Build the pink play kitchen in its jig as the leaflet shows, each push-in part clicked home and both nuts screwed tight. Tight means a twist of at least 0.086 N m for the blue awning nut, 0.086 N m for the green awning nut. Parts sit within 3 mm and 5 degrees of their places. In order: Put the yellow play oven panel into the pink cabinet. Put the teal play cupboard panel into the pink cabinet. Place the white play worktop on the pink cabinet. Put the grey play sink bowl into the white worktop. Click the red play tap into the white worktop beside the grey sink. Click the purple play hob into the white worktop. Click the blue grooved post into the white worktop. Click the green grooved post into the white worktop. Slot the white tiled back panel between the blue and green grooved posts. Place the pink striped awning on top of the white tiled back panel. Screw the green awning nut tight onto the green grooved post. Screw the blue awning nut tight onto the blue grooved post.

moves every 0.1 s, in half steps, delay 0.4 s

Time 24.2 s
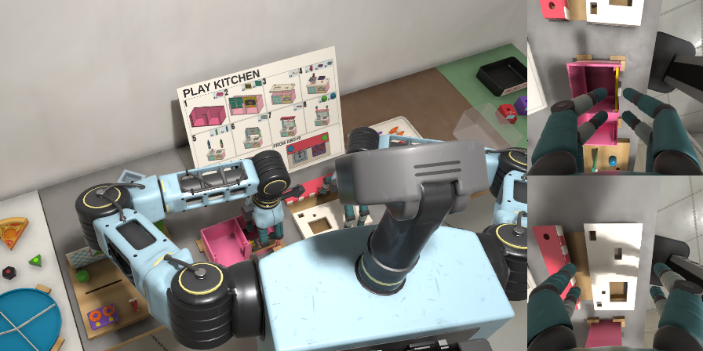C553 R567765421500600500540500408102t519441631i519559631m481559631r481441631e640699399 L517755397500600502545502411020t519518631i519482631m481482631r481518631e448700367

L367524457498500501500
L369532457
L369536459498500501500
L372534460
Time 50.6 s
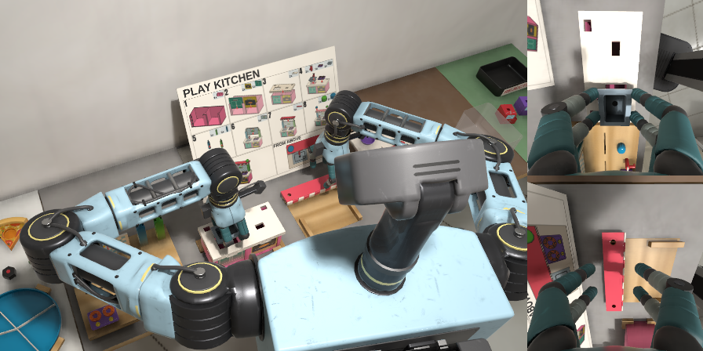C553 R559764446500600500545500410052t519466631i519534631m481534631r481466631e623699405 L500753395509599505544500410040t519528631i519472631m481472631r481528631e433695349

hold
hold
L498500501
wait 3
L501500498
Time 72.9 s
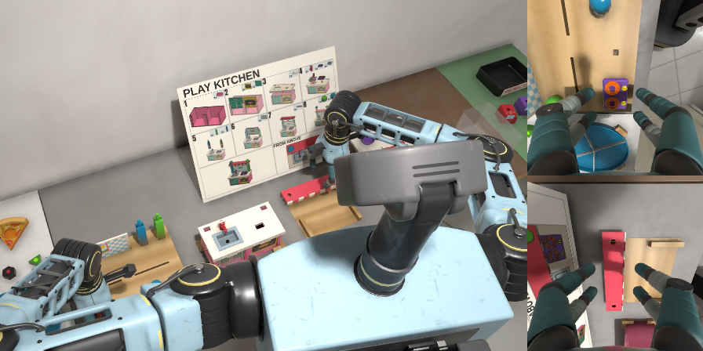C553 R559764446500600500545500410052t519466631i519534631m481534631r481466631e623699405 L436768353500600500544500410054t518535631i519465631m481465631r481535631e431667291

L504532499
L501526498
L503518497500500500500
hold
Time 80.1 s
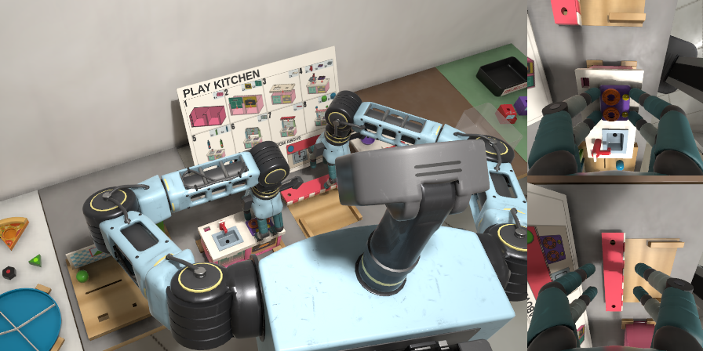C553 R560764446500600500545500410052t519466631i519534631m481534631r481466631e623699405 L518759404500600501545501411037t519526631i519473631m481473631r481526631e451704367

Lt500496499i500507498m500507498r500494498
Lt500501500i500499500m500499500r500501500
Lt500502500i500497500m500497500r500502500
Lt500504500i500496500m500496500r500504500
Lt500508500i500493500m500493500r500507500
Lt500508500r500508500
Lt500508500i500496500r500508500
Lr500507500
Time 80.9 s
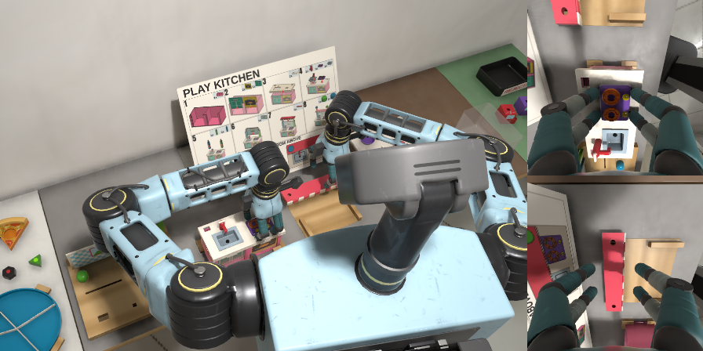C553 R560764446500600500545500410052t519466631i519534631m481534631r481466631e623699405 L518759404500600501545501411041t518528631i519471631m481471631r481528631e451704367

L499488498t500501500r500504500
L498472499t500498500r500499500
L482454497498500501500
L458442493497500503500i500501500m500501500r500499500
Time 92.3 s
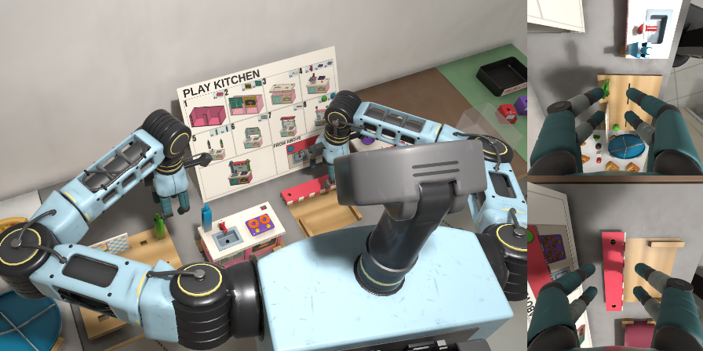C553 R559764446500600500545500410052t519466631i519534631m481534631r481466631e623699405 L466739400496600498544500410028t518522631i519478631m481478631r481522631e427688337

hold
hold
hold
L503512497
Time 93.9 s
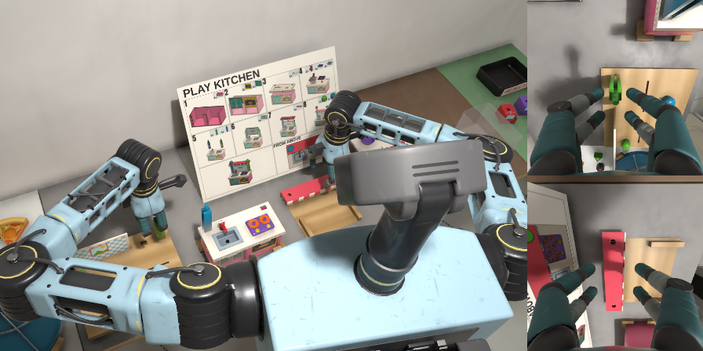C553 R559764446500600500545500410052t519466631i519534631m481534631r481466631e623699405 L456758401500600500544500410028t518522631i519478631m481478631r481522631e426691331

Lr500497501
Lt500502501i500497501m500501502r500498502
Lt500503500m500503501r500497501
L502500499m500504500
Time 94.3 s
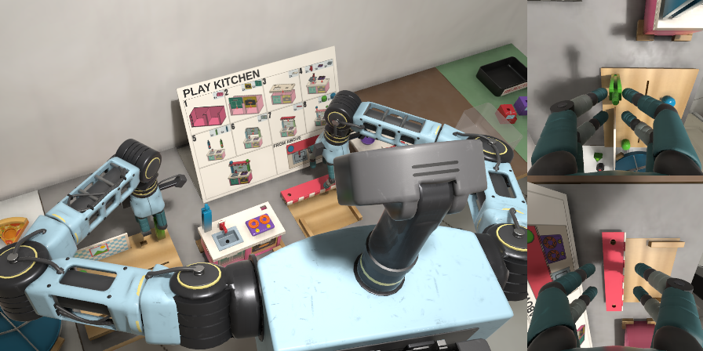C553 R559764446500600500545500410052t519466631i519534631m481534631r481466631e623699405 L456758401500600500544500410015t518516630i519484630m481485630r481515630e426691331

L502498499t500492497i500511496m500508496r500491496
L502488499t500484495i500521492m500516492r500483491
L504474499t500496500i500504500m500500501r500501500
L506452498t500498499i500506498m500503499r500496499
L515432500t500492496i500516493m500512495r500487495
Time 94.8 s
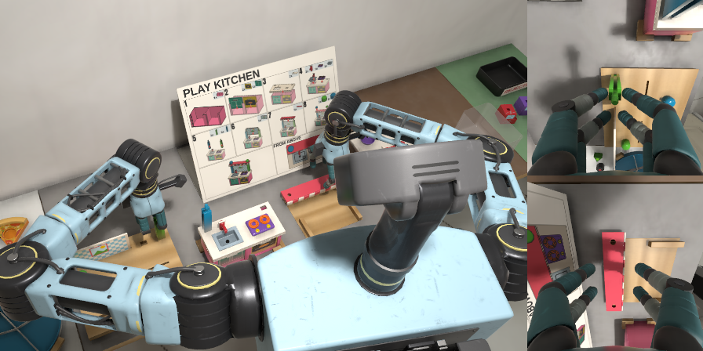C553 R559764446500600500545500410052t519466631i519534631m481534631r481466631e623699405 L456758401500600500544500410018t518517631i519483631m481488631r481512631e426691331

L537414506t500486492i500525487m500521488r500479488e502482522
L564406513i500523488
L593414519t500485494m500520489r500480489
L611430524i500523489r500481489
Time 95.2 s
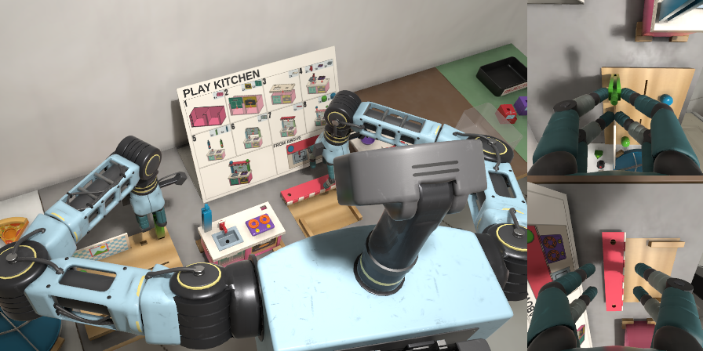C553 R559764446500600500545500410052t519466631i519534631m481534631r481466631e623699405 L456755401500600500544500410012t518514631i519485631m481492630r481507629e426690331

L624448527
L631462527500498500500t500486494
L634476526e555510603
L634488526
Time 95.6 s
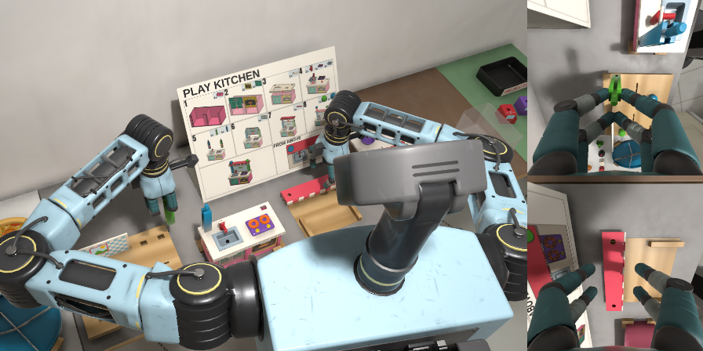C553 R559764446500600500545500410052t519466631i519534631m481534631r481466631e623699405 L464741403500600500544501410010t518513629i519487630m481494629r481504629e427687336

L634502526
L632512526
L617520522
L595522518
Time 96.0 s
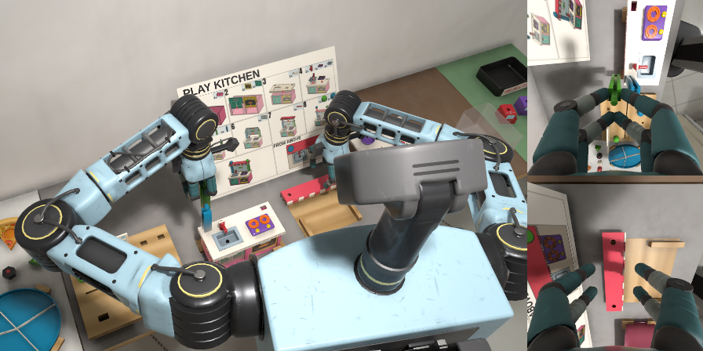C553 R559764446500600500545500410052t519466631i519534631m481534631r481466631e623699405 L485734408499600500545501411010t518513630i519486630m481494629r481504629e434690352

L566520512
L542516507
L521512502501500498500
L508510500
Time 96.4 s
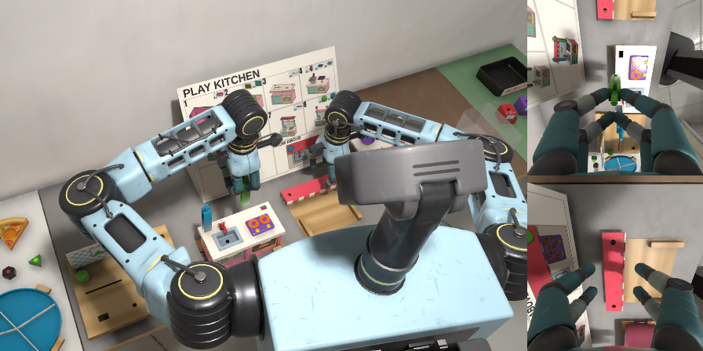C553 R560764446500600500545500410052t519466631i519534631m481534631r481466631e623699405 L507735413499600500545500411010t518513630i519486630m481494629r481504629e446692368

hold
L499504498
hold
hold
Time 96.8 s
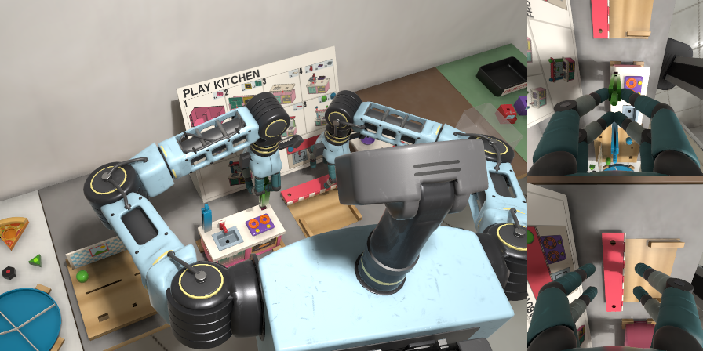C553 R560764446500600500545500410052t519466631i519534631m481534631r481466631e624699405 L516738415499600500545500411010t518513630i519486630m481494629r481504629e453694373

hold
hold
hold
L499500498i500524488
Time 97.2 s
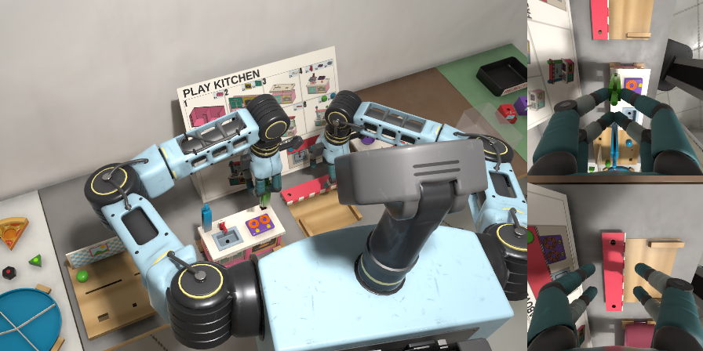C553 R560764446500600500545500410052t519466631i519534631m481534631r481466631e624699405 L516739415500600500545500411010t518513630i519486630m481494629r481504629e453694373

L497500497
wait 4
L501502498
L501506498504502501500
L501510496
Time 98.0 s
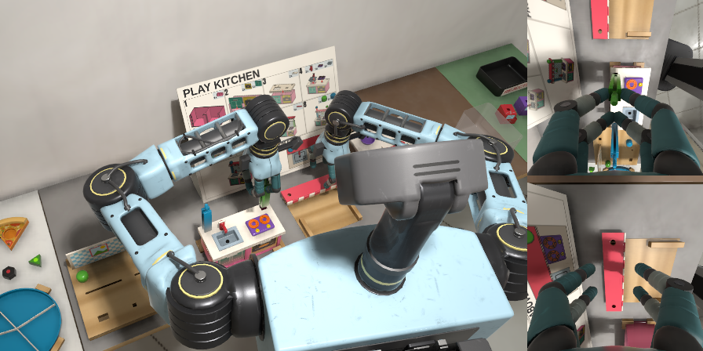C553 R560764446500600500545500410052t519466631i519534631m481534631r481466631e624699405 L515739415500600500545500411010t518513630i519486630m481494629r481504629e452694373

L501510496505502503500
L501510496
L501510498
L501512498
L499512498
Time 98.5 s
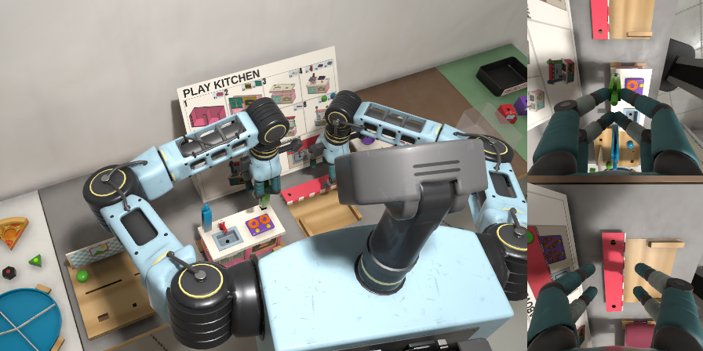C553 R560764446500600500545500410052t519466631i519534631m481534631r481466631e624699405 L516740414500600502544502410010t518513630i519486630m481494629r481504629e452695372

L499512498
L499510498
L499510498
L499510498
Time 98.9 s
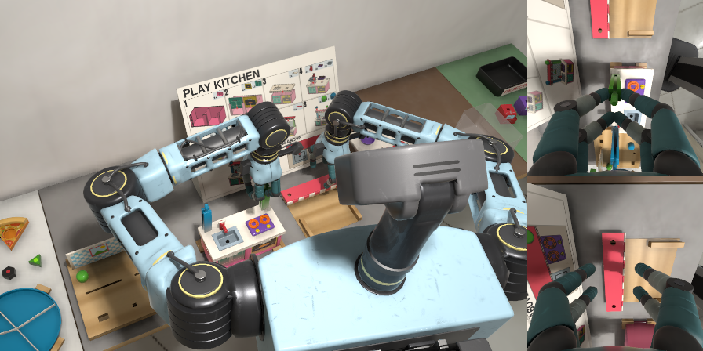C553 R560764446500600500545500410052t519466631i519534631m481534631r481466631e624699405 L516742414499600503544503410010t518513630i519486630m481494629r481504629e452696372

L499508498500500500500
L499500498
hold
hold
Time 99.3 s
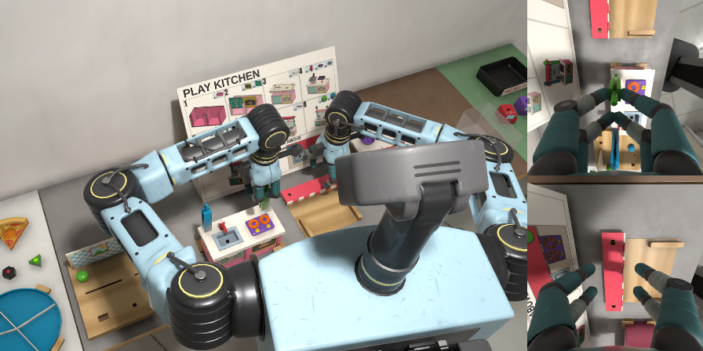C553 R560764446500600500545500410052t519466631i519534631m481534631r481466631e623699405 L516743414499600503544503410010t518512630i519486630m481494629r481504629e452696372

hold
hold
hold
Lt500491497i500518492m500514493r500486493
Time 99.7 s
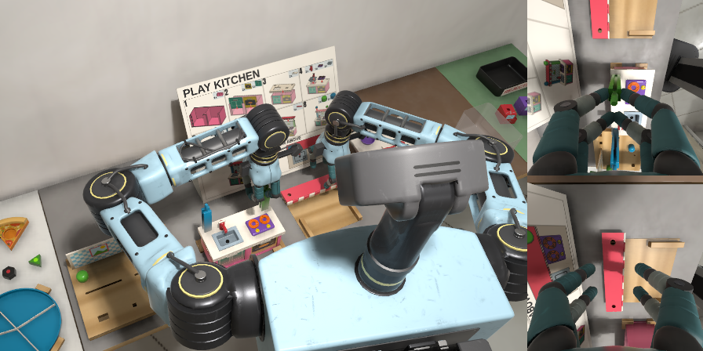C553 R560764446500600500545500410052t519466631i519534631m481534631r481466631e623699405 L516743414499600503544503410010t518512630i519486630m481494629r481504629e452696372

Lt500497499i500505498m500504498r500496498
Lt500501500i500499500m500499500r500501500
Lt500503500i500496500m500497500r500503500
Lt500505500i500495500m500494500r500506500
Lt500509500i500491500m500489501r500513501
Li500495500m500489501r500513501
Lt500503500m500491501r500511501
L501494498t500500501i500500501
L501478498
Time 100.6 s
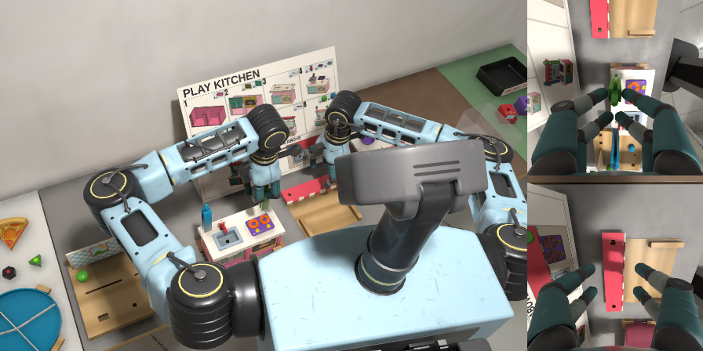C553 R560764446500600500545500410052t519466631i519534631m481534631r481466631e623699405 L516743414499600503544503410019t518517630i519482630m481489629r481509629e452696372

L497458497
L479438492
L456430484
L421438473
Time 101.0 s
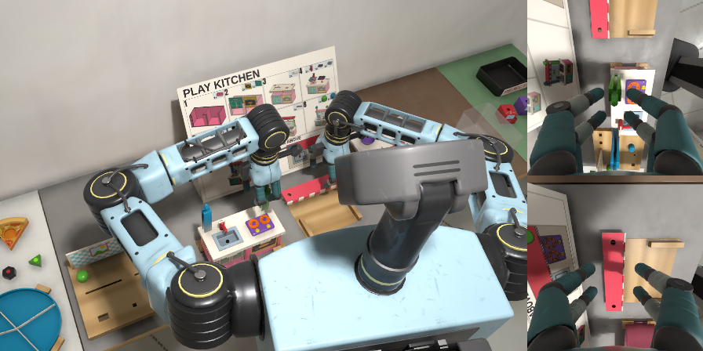C553 R560764446500600500545500410052t519466631i519534631m481534631r481466631e624699405 L516743414499600503544503410028t518522631i519478631m481479631r481521631e452696372

L395454462498500501500t500498500i500501500m500501501r500499501
L377472454t500495499i500508498m500507499r500493499
L370486452t500497500i500504500m500503500r500496500
L368500453t500494498i500511497m500509497r500491497
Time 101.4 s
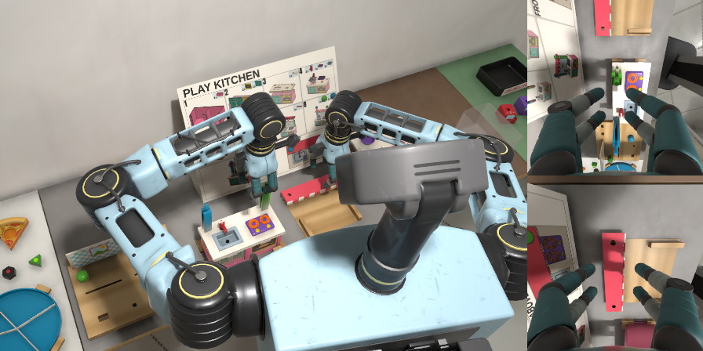C553 R560764446500600500545500410052t519466631i519534631m481534631r481466631e624699405 L512734413499600503544503410028t518522631i519478631m481479631r481522631e450693371

L368510453496500501500t500499500i500501500m500501500r500499500
L368518453t500501501i500498501m500499501r500501501
L370526454t500502501
L372532454498498501500i500497501
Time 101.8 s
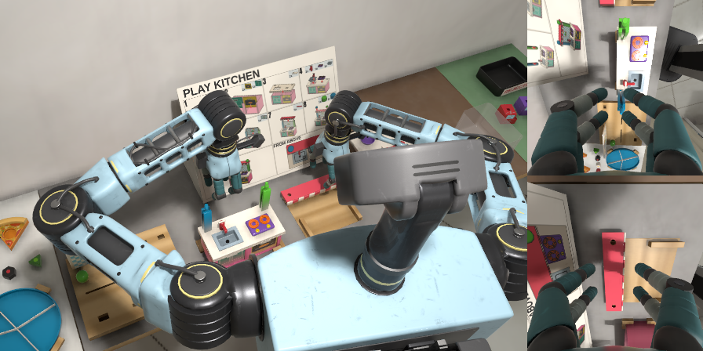C553 R559764446500600500545500410052t519466631i519534631m481534631r481466631e624699405 L492729406499600503544503410019t518518631i519483631m481482630r481517631e437690358

L375538455
L379546456r500501500
L381554457498500501500
L386564458
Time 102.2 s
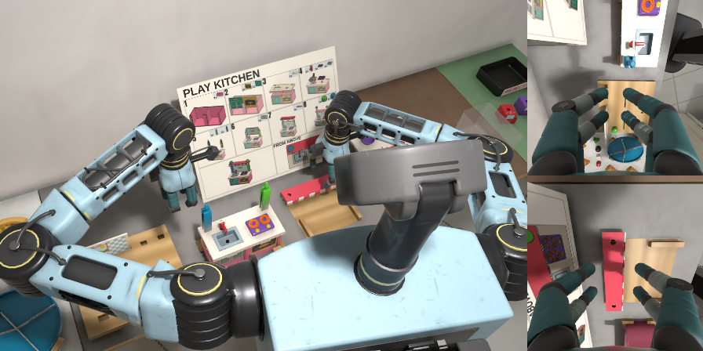C553 R559764446500600500545500410052t519466631i519534631m481534631r481466631e623699405 L470732399500600502544502410019t518518631i519483631m481483631r481517631e427687338

L393570460
L409568466
L430560472499500502500
L453542482
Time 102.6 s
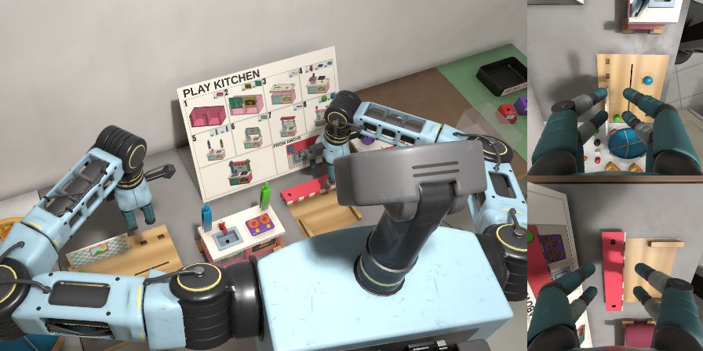C553 R559764446500600500545500410052t519466631i519534631m481534631r481466631e623699405 L450740392500600501545501410020t518518631i519482631m481482631r481518631e424683321

L473528487
hold
hold
hold
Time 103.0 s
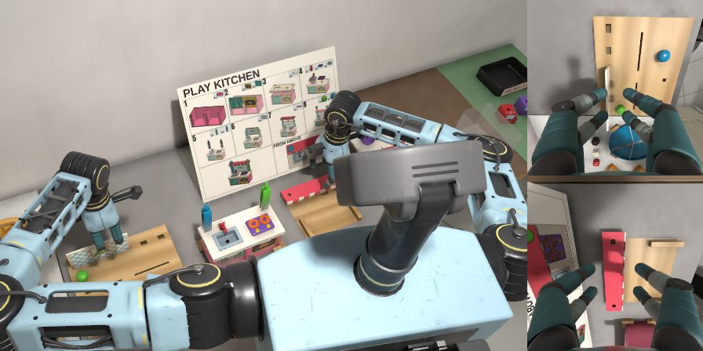C553 R559764446500600500545500410052t519466631i519534631m481534631r481466631e623699405 L435752387500600500544500410020t518518631i519482631m481482631r481518631e425680312

L502498499
hold
L501500502
L500504506
L497510511
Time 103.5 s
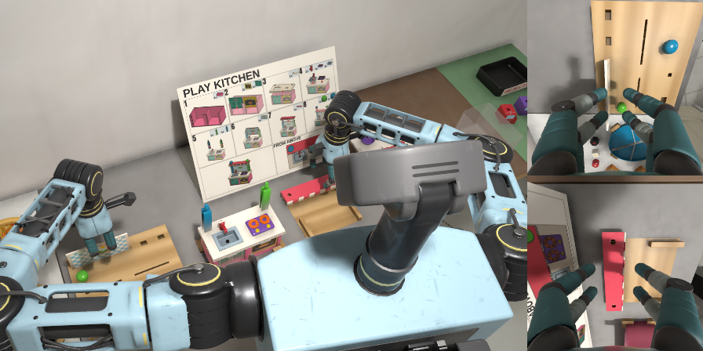C553 R559764446500600500545500410052t519466631i519534631m481534631r481466631e623699405 L432754385500600500544500410020t518518631i519482631m481482631r481518631e425680312

L494514516
L494522516
L497538511
L499552504
L502552499
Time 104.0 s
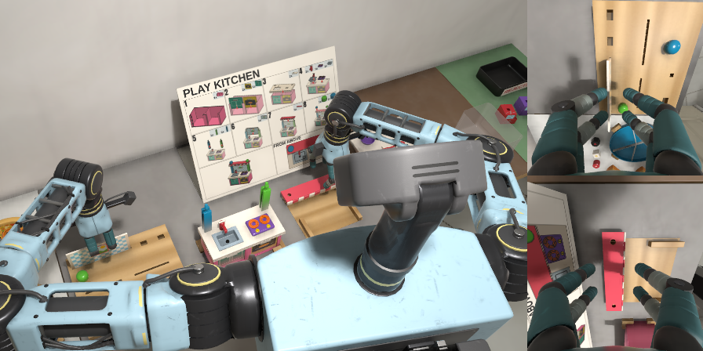C553 R559764446500600500545500410052t519466631i519534631m481534631r481466631e623699405 L432755387500600500544500410020t518518631i519482631m481482631r481518631e425680313

L502538499
L501520498
hold
L503500497
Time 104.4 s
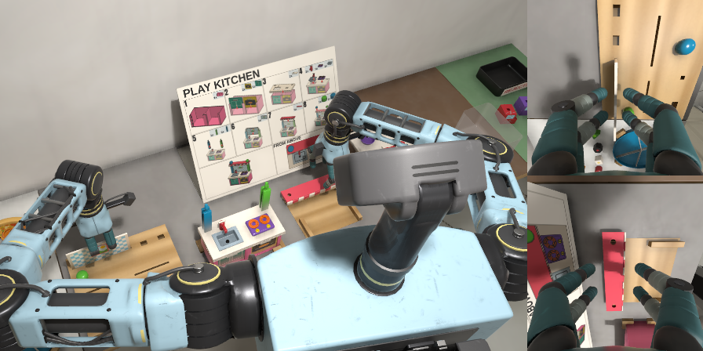C553 R559764446500600500545500410052t519466631i519534631m481534631r481466631e623699405 L431761389500600500544500410020t518518631i519482631m481482631r481518631e424683316

Lt500495500i500505500m500505500r500495500
hold
Lt500495500i500505500m500505500r500495500
Lt500495500i500506500m500505500r500495500
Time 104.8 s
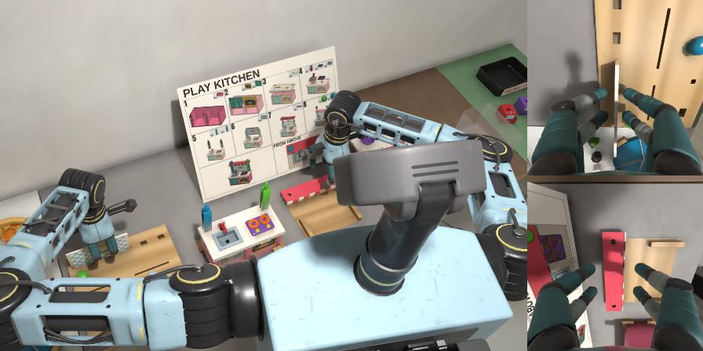C553 R559764446500600500545500410052t519466631i519534631m481534631r481466631e623699405 L431766389500600500544500410020t518518631i519482631m481482631r481518631e424685317

Lt500495500i500505500m500505500r500495500
Lt500495500i500506500m500505500r500495500
Lt500495500i500506500m500505500r500495500
Lt501500500i500505500m500505500r500495500
